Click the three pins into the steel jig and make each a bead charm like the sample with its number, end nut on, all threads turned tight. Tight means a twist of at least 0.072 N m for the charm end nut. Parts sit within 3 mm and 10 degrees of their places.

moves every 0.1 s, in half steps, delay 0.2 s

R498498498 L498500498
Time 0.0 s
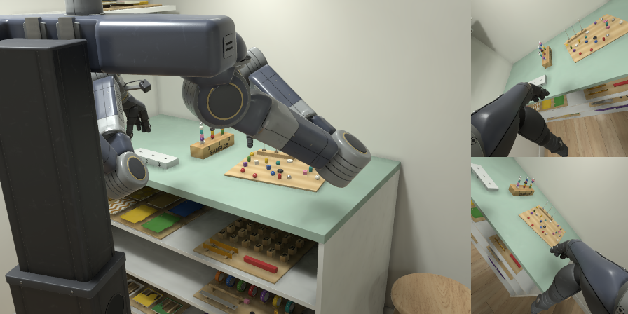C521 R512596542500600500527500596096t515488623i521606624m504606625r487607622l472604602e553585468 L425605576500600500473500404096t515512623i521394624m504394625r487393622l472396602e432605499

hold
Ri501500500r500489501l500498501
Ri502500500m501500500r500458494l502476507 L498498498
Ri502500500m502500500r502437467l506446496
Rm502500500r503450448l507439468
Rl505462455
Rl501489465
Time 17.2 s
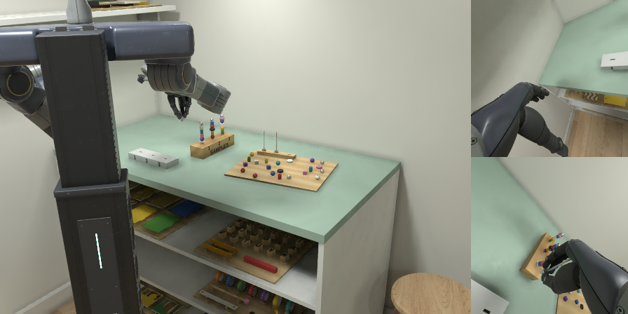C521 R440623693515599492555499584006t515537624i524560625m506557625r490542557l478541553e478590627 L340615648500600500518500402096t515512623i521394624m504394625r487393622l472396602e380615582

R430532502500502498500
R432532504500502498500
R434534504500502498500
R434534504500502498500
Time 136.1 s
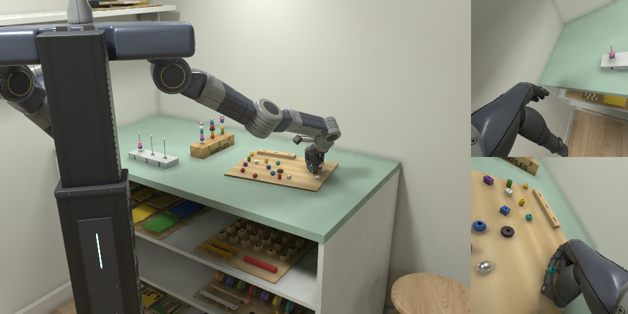C521 R567668648500600503483497598002t518533605i519558607m507543572r490540564l479539557e518594576 L340615648500600500518500402096t515512623i521394624m504394625r487393622l472396602e380615582

Rt500502499m500500497r500500497l500500498
R498494498m500500497l500501498
R496476499
R494458499m500500497r499501499
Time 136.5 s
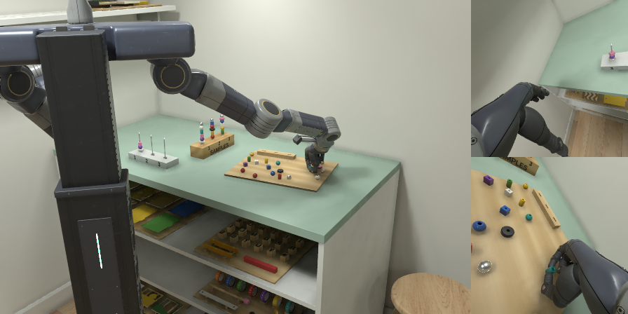C521 R567668648500600503483497598002t518534606i518558608m507543568r491540560l479539554e518594576 L340615648500600500518500402096t515512623i521394624m504394625r487393622l472396602e380615582

R482450501e511492462
R464450505t500502499m500501498r500501499l500501499e508494456
R443460512e501502455
R424470521
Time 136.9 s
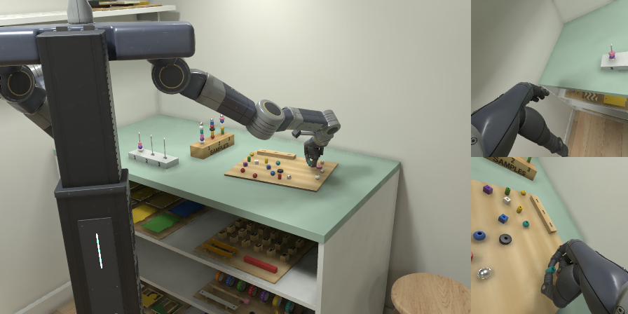C521 R566661649500600503483497598002t518534606i518558608m507544565r490540559l479540553e520593570 L340615648500600500518500402096t515512623i521394624m504394625r487393622l472396602e380615582

R411472525r500501499
R403472527
R401472527e497504482
R401472527e501498492
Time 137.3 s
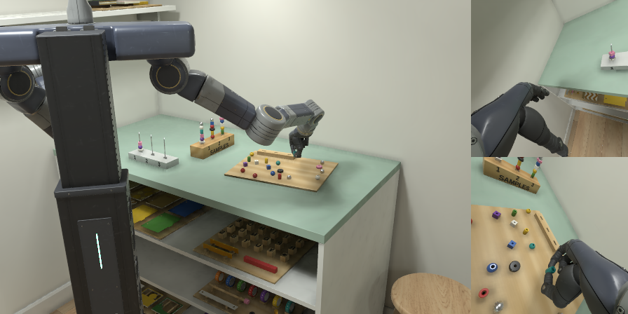C521 R550653653500600503483497598002t518534606i518558608m507544564r490541558l478541552e519595560 L340615648500600500518500402096t515512623i521394624m504394625r487393622l472396602e380615582

R403474527e502498500
R403474527e501498508
R403472527e502498516
R401472527500500502500e504498524
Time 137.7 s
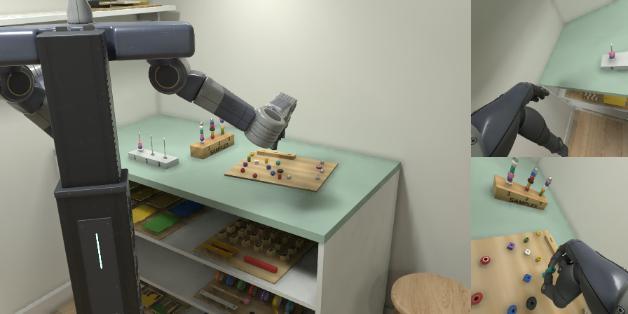C521 R529648660500600503483497598002t518534606i518558608m507544564r490542557l478541552e519595557 L340615648500600500518500402096t515512623i521394624m504394625r487393622l472396602e380615582

R401474527e502498530
R401474527e502498538
R403474527
R403474527
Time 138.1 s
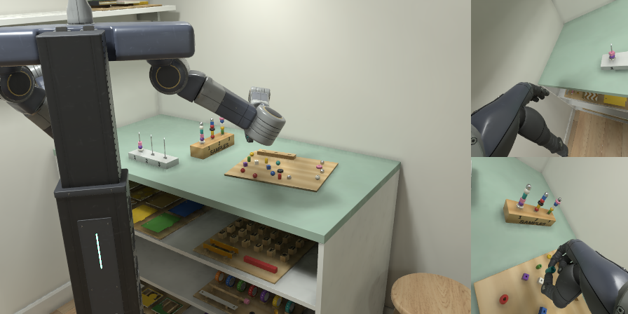C521 R507642666500600503483497598002t518534606i518558608m507544564r490542557l478541552e519595562 L340615648500600500518500402096t515512623i521394624m504394625r487393622l472396602e380615582

R403472527
R403472527500502500500e492496566
R401474527e488494570
R401474527i501495497r499501500e481494576
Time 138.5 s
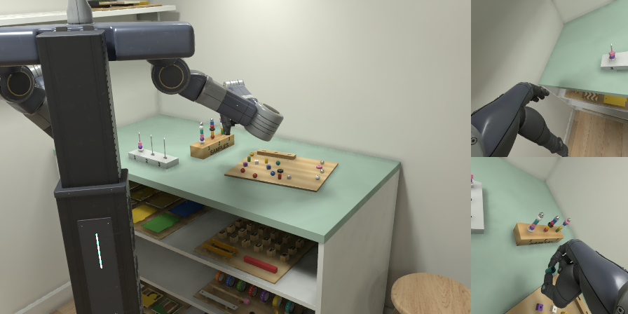C521 R485637673499600503483497598002t518534606i518558608m507544564r490542557l478541552e518595573 L340615648500600500518500402096t515512623i521394624m504394625r487393622l472396602e380615582

R403474527e475494578
R405476526e469492579
R408484524e466494574
R414494521e461498566
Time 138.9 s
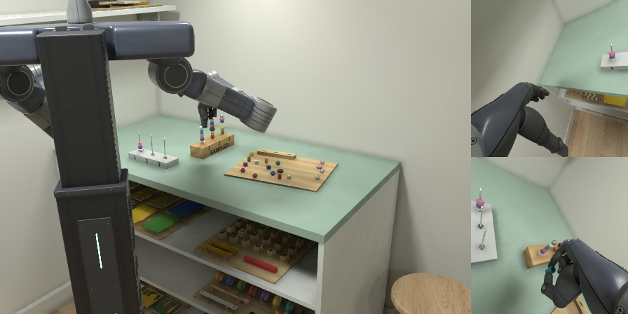C521 R464631679500600503483497599002t518534606i518558608m507544564r490542557l478541552e515594589 L340615648500600500518500402096t515512623i521394624m504394625r487393622l472396602e380615581

R412506523e453502566
R407514526e445502565
R403518527e437502564
R401520527e432500561
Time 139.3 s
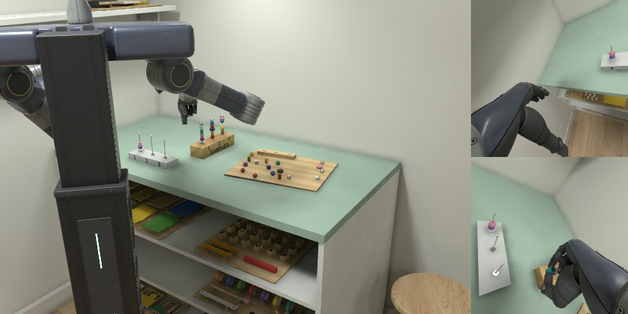C521 R444630685500600503483497599002t518534606i518558608m507544564r490542558l478541552e506593605 L340615648500600500518500402096t515512623i521394624m504394625r487393622l472396602e380615582

R401520525e426498558
R403518525e423496554
R407516524e422494548
R416514523e425494539
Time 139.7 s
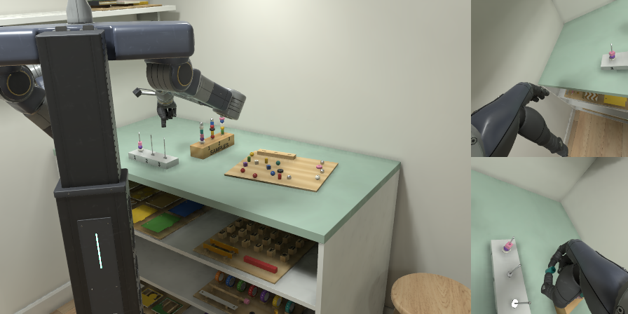C521 R422635691500600502483497599002t518534606i518558608m507544564r490542558l478541552e491593618 L340615648500600500518500402096t515512623i521394624m504394625r487393622l472396602e380615581

R436510518e439494527
R457504510e458496516
R478500503e477496509
hold
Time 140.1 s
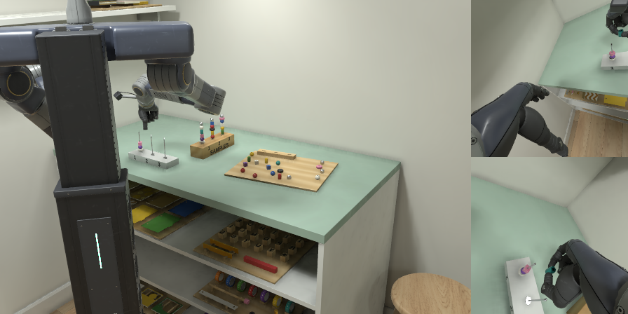C521 R404639697500600503483497599002t518534606i518558608m507544564r490542558l478541552e476591627 L340615648500600500518500402096t515512623i521394624m504394625r487393622l472396602e380615582

hold
hold
hold
R500498498
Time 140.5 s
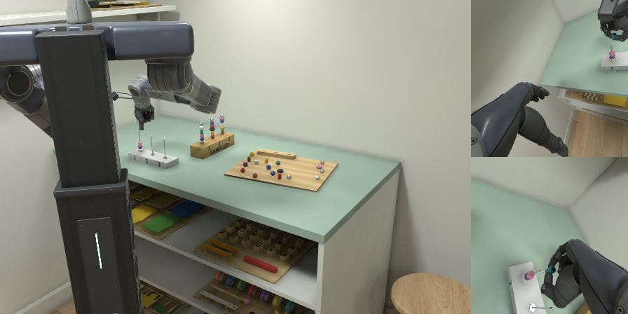C521 R401639698500600503483497599002t518534606i518558608m507544564r490542558l478541552e473591628 L340615648500600500518500402096t515512623i521394624m504394625r487393622l472396602e380615581

R495500497
R489502496
R485504496
R485506496
R491508497
